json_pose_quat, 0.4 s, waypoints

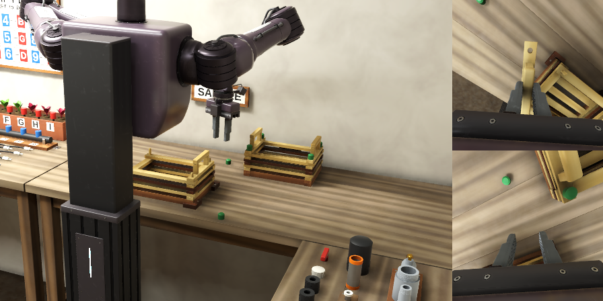R 487 -86 936, -2 0 -100, -33 -94 0, 37. L 300 179 977, 0 1 -100, 54 -84 0, 15. Base. Camera -1244 -744 1535, 89 33 -33, 36 -93 4
{"right": {"position": [0.487, -0.086, 0.936], "rotation": [0.001, -0.986, 0.168, 0.009], "gripper": 0.037}, "left": {"position": [0.300, 0.179, 0.977], "rotation": [0.002, -0.959, -0.282, -0.002], "gripper": 0.015}, "base": [0.000, 0.000, 0.000]}

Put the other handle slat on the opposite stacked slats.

{"right": {"position": [0.579, -0.079, 0.856], "rotation": [-0.001, -0.969, 0.245, 0.002]}, "left": {"position": [0.296, 0.116, 0.974], "rotation": [0.002, -0.999, -0.033, 0.002], "gripper": 0.000}}
